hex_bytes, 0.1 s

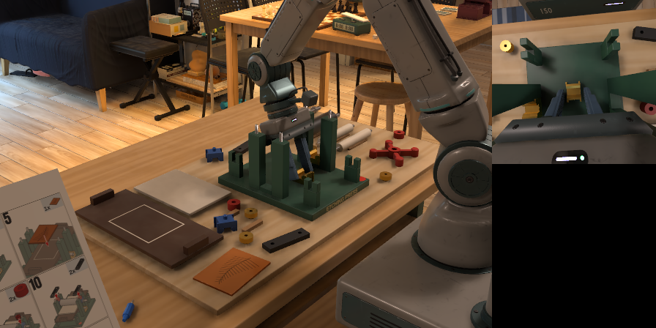R 104 565 1173, 28 93 -26, -67 0 -74, 38. Base. Camera 615, -1 42 91, 100 2 0

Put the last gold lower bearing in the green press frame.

7F17F87F3808925811A89800800800
